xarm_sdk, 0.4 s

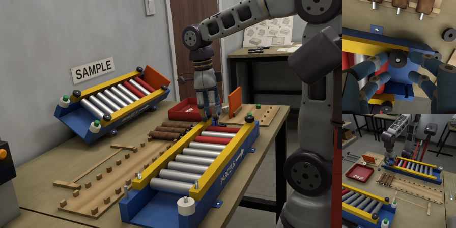R 618 -90 87, -9 -2 -100, 24 -97 0, 33, tips 19 -25 147, 18 25 146, -18 23 146, -18 -23 146. Camera 205 887 434, 48 -83 -30, -88 -47 -10
arm.set_servo_cartesian([617.5, -90.0, 87.3, -179.8, 5.3, 13.6])
arm.set_gripper_position(225)
arm.move_thumb(18.6, -24.6, 146.5)
arm.move_index(18.4, 24.8, 146.4)
arm.move_middle(-18.4, 23.3, 146.1)
arm.move_ring(-18.4, -23.1, 146.1)

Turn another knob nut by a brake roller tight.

arm.set_servo_cartesian([627.0, -100.8, 87.9, -179.7, 5.3, 67.8])
arm.set_gripper_position(224)
arm.move_thumb(18.9, -24.3, 146.5)
arm.move_index(18.4, 24.7, 146.3)
arm.move_middle(-18.4, 24.7, 146.4)
arm.move_ring(-18.4, -24.5, 146.6)
